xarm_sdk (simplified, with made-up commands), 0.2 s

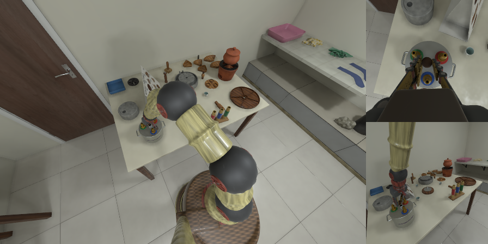R 603 393 981, 38 26 -89, 56 -83 0, 29. Camera 47 189 1825, 53 -6 -85, -11 -99 0
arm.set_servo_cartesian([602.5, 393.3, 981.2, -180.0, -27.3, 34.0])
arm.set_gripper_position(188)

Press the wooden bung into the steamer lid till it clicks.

arm.set_servo_cartesian([603.5, 392.5, 981.0, -180.0, -27.3, 34.0])
arm.set_gripper_position(3)
